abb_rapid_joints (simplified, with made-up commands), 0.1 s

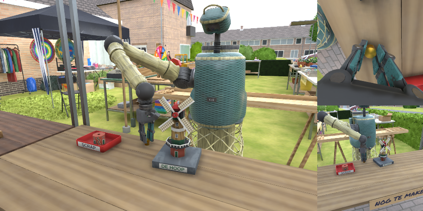R joints 131 46 38 120 -74 -60 3, 636 -246 38, 1 0 -100, 81 -59 1, 25. Torso joints 460. Camera 1470 169 437, -89 -37 -25, -38 92 -2
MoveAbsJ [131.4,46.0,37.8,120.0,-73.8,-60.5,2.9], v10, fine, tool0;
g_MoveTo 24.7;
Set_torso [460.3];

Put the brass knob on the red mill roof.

MoveAbsJ [132.4,46.1,37.9,120.0,-73.0,-61.2,2.5], v40, fine, tool0;
g_MoveTo 14.8;
